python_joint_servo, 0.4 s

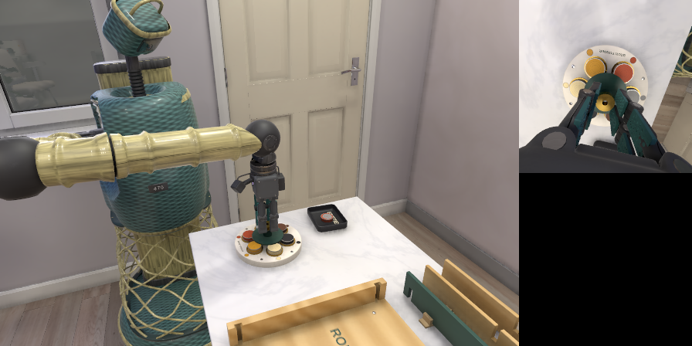R joints 107 5 87 105 106 84 -161, 525 251 76, 0 0 -100, -99 16 0, 27. Torso joints 407. Camera 1235 9 574, -86 28 -43, 33 94 -6
arm.servo_j([1.875, 0.079, 1.515, 1.839, 1.851, 1.464, -2.816])
arm.gripper.move(0.027)
torso.move(0.407)

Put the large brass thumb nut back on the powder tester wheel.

arm.servo_j([1.915, 0.076, 1.474, 1.839, 1.883, 1.420, -2.359])
arm.gripper.move(0.018)
